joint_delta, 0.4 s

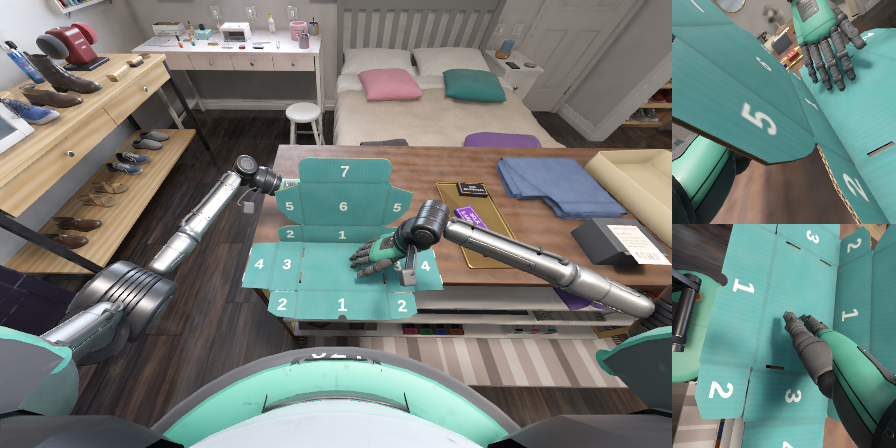R joints 34 52 -61 121 52 -74 -6, 309 -134 849, -13 -36 -92, 39 84 -38, 31, tips 55 104 74, 27 143 97, 5 156 99, -18 145 97, -40 123 85. L joints 36 21 -32 68 86 -75 -79, 485 68 866, 1 -31 -95, 0 95 -31, 28, tips 52 -105 75, 27 -144 96, 4 -153 102, -18 -145 98, -40 -123 85. Torso joints 327. Base. Head 0 52. Camera 73 7 1379, 60 0 -80, 0 -100 0

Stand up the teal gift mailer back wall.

R512474484475496457504485t500500500i500500501m499487514r500500500l500500500 L478524489574481507557502t506501499i500500500m500500500l500501501 T499 B500500500
